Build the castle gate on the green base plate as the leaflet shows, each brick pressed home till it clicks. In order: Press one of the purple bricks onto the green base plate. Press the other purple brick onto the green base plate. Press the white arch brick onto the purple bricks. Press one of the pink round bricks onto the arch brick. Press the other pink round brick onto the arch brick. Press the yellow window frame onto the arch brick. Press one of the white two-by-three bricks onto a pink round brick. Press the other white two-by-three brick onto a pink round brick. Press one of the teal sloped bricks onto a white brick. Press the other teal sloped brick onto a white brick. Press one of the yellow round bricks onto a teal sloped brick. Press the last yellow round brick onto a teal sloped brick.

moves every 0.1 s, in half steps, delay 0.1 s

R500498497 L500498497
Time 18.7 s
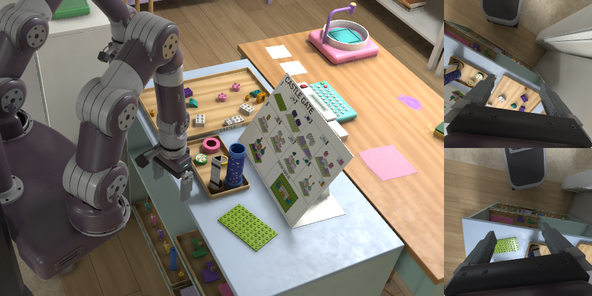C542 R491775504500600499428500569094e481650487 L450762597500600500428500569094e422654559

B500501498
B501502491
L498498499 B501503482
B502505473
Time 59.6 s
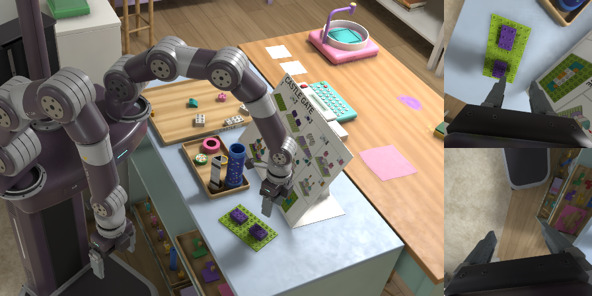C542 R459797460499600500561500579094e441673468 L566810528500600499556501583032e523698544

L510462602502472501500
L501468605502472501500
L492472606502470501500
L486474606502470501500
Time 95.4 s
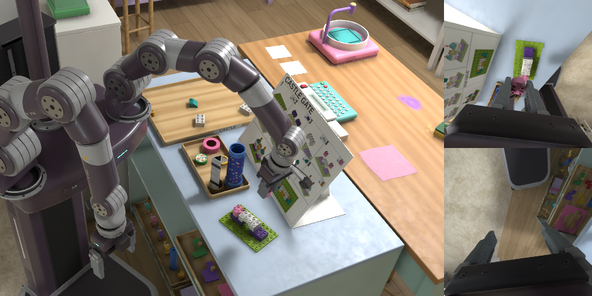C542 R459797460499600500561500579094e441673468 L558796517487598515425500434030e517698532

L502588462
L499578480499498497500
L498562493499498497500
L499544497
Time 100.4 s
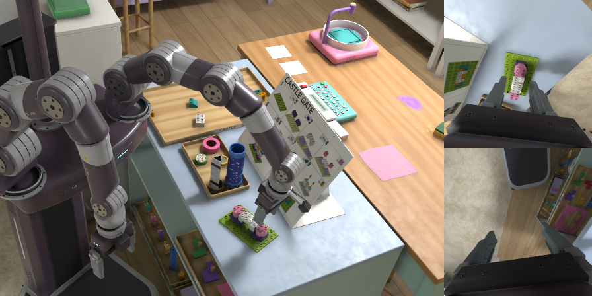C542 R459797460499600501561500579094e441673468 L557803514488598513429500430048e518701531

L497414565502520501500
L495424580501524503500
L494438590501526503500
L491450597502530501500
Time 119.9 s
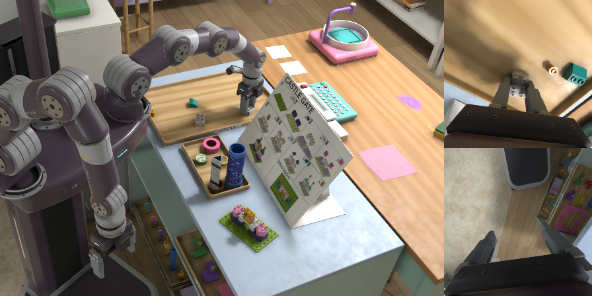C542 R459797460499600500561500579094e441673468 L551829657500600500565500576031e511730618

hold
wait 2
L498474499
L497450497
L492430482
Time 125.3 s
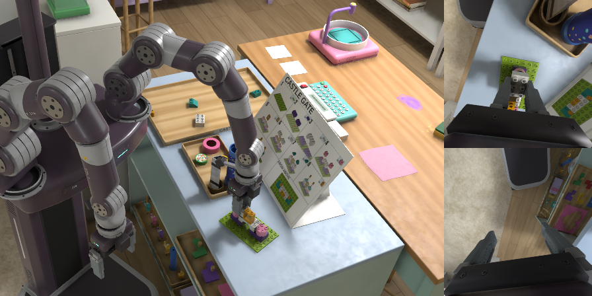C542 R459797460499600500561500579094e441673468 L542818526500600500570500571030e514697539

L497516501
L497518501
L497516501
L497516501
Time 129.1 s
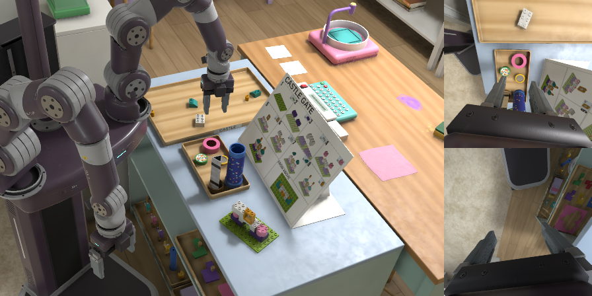C542 R459797460499600500561500579094e441673468 L517789606500600499597500523048e489673589

L471560587504518501500
L473564584504516501500
L475572578504516500500
L476574570503514499500
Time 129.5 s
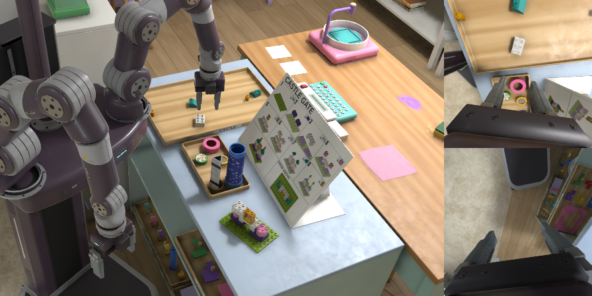C542 R459797460499600500561500579094e441673468 L512803625500600499599501511048e491685604

L481566555503510499500
L486550537504508500500
L491534524504506500500
L495520513
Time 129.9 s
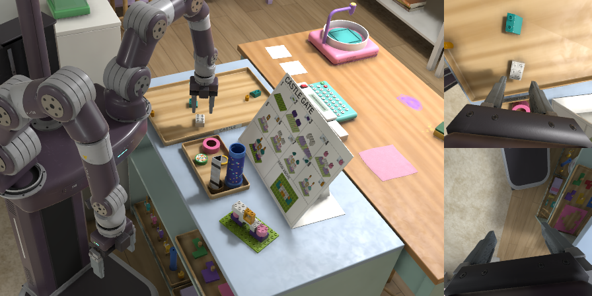C542 R459797460499600500561500579094e441673468 L509816636500600500600500503048e492696613

L495508507
L497502501500500500500
hold
hold
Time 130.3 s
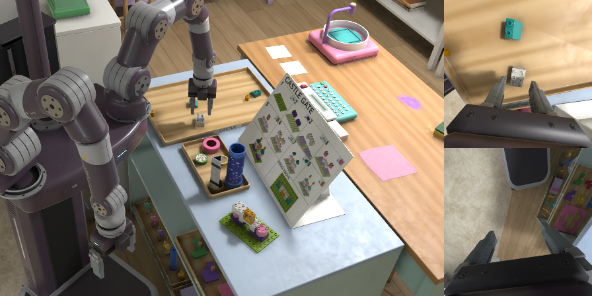C542 R459797460499600500561500579094e441673468 L508819637500600500600500503048e492697614

hold
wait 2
L496514499
L496532499
L496538499
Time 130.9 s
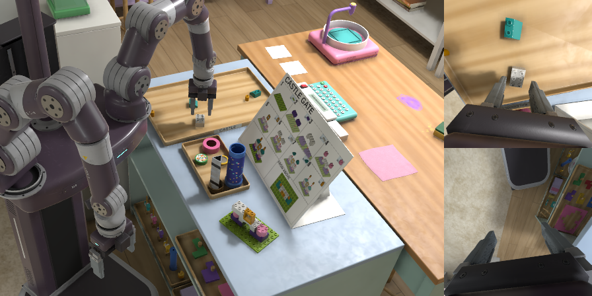C542 R459797460499600500561500579094e441673468 L508821637500600500600500503048e492700615

L498536499
L499524497
L499514497
hold
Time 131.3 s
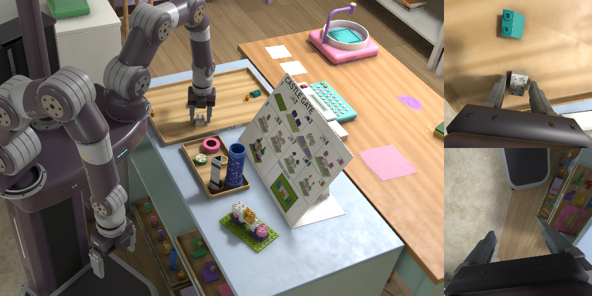C542 R459797460499600500561500579094e441673468 L508828637500600500600500503048e494705617

hold
L498498499500500500460
L498498499500500500460
L500498500500500500460
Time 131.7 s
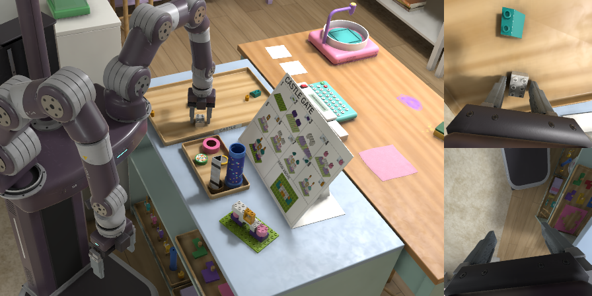C542 R459797460499600500561500579094e441673468 L508829637500600500600500502047e494705617

L500498500500500500490
L498498499500500500490
L498498499500500500490
hold
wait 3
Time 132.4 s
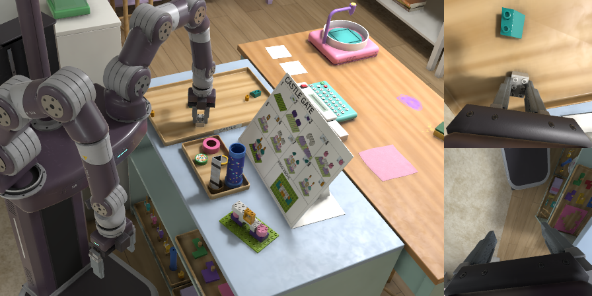C542 R459797460499600500561500579094e441673468 L508829637500600500600501502030e494705617

L499474497
L499448497
L499426491500498500500
L500412483
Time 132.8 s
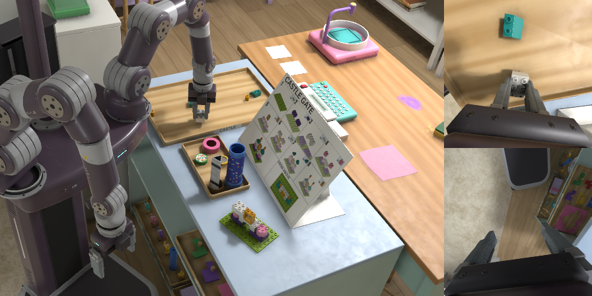C542 R459797460499600500561500579094e441673468 L508819636500600501600500503030e492697614

L504406467500494500500
L506408451500492500500
L510416433497490501500
L513426421497488501500
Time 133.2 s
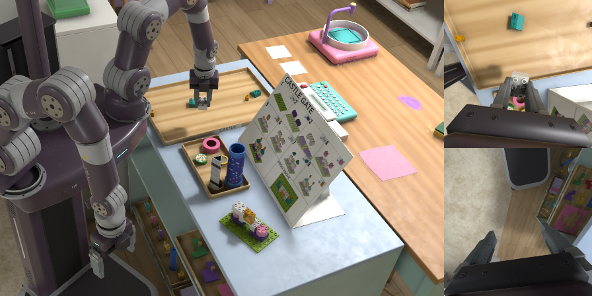C542 R459797460499600500561500579094e441673468 L510799626500600501600500509030e488680601

L516436414497486501500
L516444408496484500500
L518452402496484499500
L521460399498484499500
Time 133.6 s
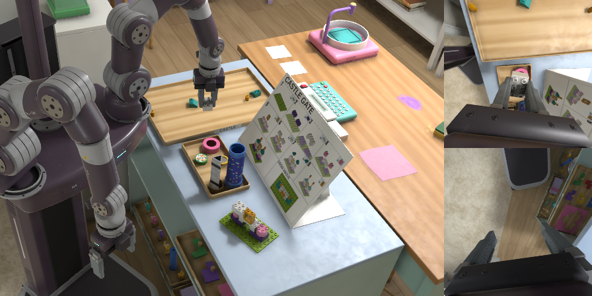C542 R459797460499600500561500579094e441673468 L514787607500600501598500520030e485669585

L524466398497484501500
L526470399496484500500
L528476397496482499500
L531482396496482499500
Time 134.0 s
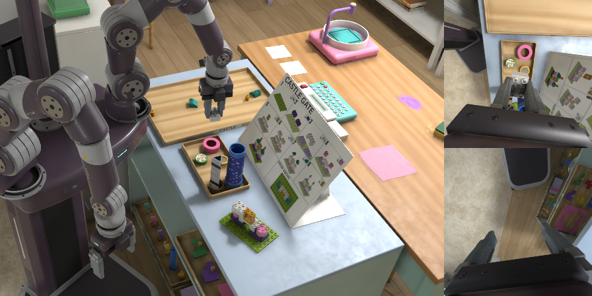C542 R459797460499600500561500579094e441673468 L519781585499600502595500532030e483665572

L533486395496482499500
L537490396496482499500
L540494400496484499500
L542498400496484500500
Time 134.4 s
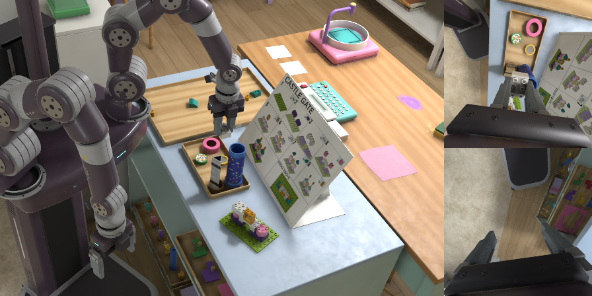C542 R459797460499600500561500579094e441673468 L528779563500600502590500544030e486665563

L544502401496482499500
L547506400496482499500
L550512403496482499500
L551518406496482499500
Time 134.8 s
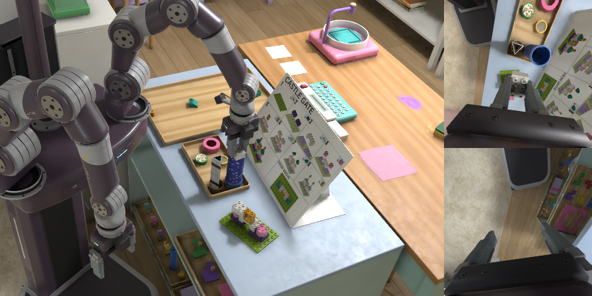C542 R459797460499600500561500579094e441673468 L538780542499600501583500556030e495670553

L552526408498484499500
L553532411498484499500
L549542416496484499500
L547554422497484497500
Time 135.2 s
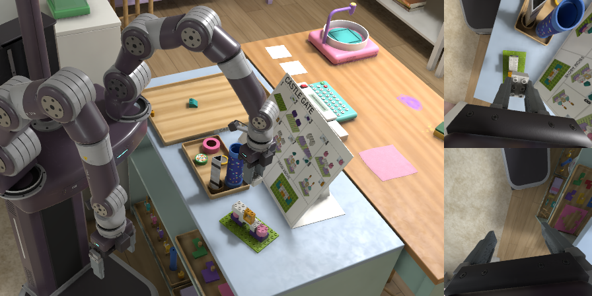C542 R459797460499600500561500579094e441673468 L549788523498600501575501566030e506680542

L540570434499486497500
L533580448499490497500
L518582468
L507574488
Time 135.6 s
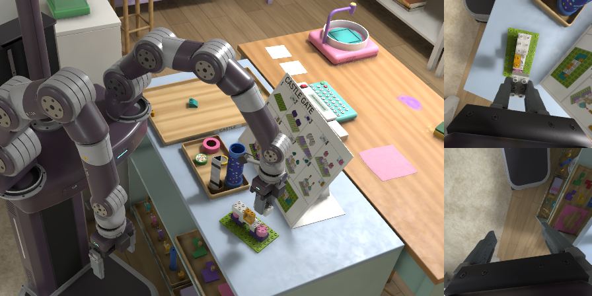C542 R459797460499600500561500579094e441673468 L557805512499600501570500571030e515696533

L501558498
L498542499
L498526499498498499500
L497514501
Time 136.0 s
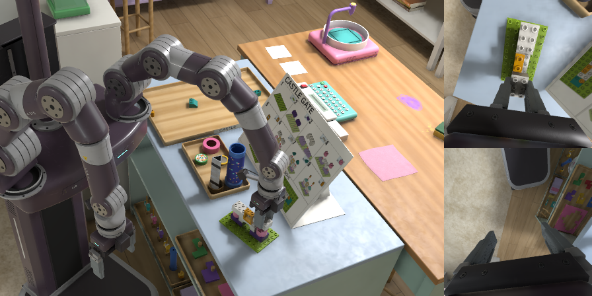C542 R459797460499600500561500579094e441673468 L557815511499600500570500572030e518703532

hold
hold
L500498500
hold
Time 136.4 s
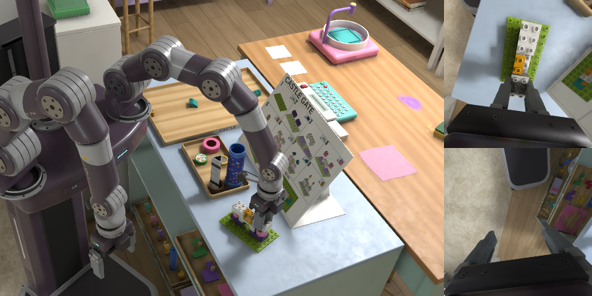C542 R459797460499600500561500579094e441673468 L557815511499600500570500572030e518704532

hold
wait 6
L495500502
L494504504500502500500
L493504506
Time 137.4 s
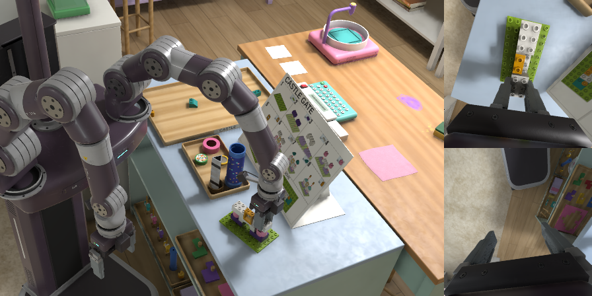C542 R459797460499600500561500579094e441673468 L557816511499600500570500572030e518704532

L494504504
L495506502
L497510501
L500512500
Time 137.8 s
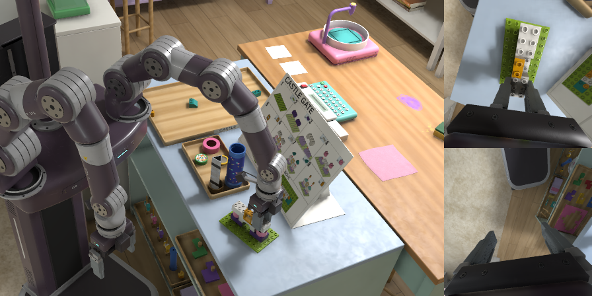C542 R459797460499600500561500579094e441673468 L556818512499600500570501571030e518705532

L497512501
L497516501
L497518501
L497518501
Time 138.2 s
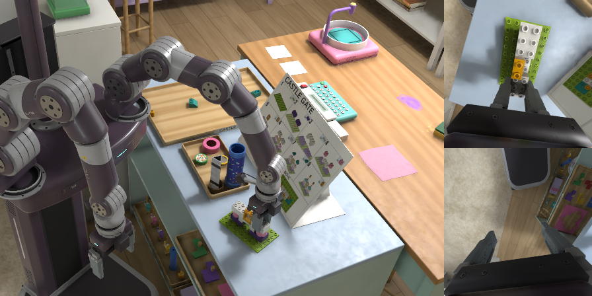C542 R459797460499600500561500579094e442673468 L556819512500600500570500571031e519706532

L497518501
L497520501
hold
hold
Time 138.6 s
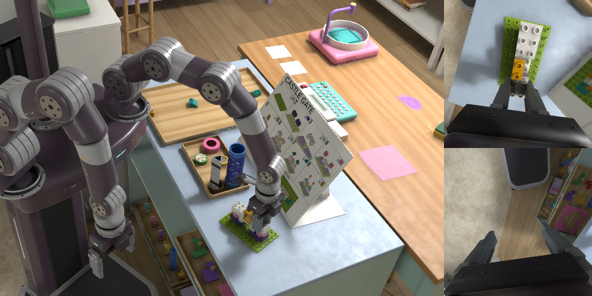C542 R458797460499600500561500579094e442673468 L556819512500600500570500571031e519707532

hold
L500500500
L497498501
hold
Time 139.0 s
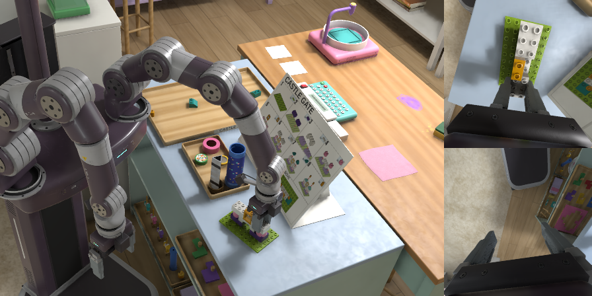C542 R459797460499600500561500579094e441673468 L556819512500600500570500571030e518706532

L495498502500500500518
hold
L497498501
hold
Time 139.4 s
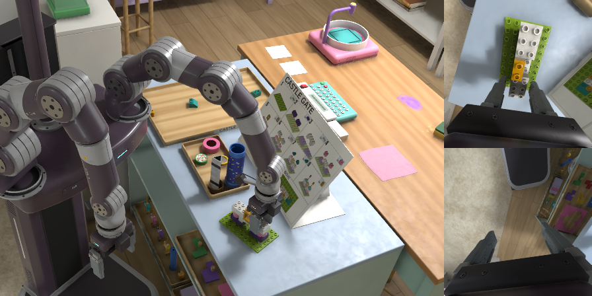C542 R459797460499600500561500579094e441673468 L556819512500600500570500571048e518706532

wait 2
L498474499
L497448501
L489426500
L478414502500498500500
